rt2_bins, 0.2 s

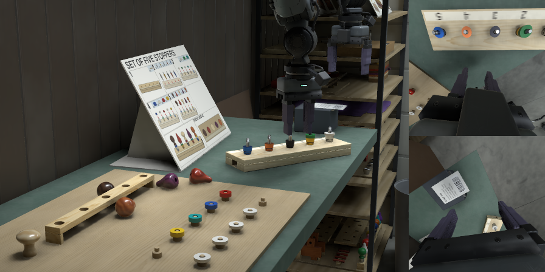R 359 -330 202, 0 0 -100, -96 27 0, 94. L 385 62 104, 0 0 -100, -74 -68 0, 41. Base. Camera -46 1482 439, 42 -88 -23, -90 -43 -1

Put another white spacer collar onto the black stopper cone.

0 128 128 128 128 128 128 0 126 165 128 128 128 128 144 128 128 128
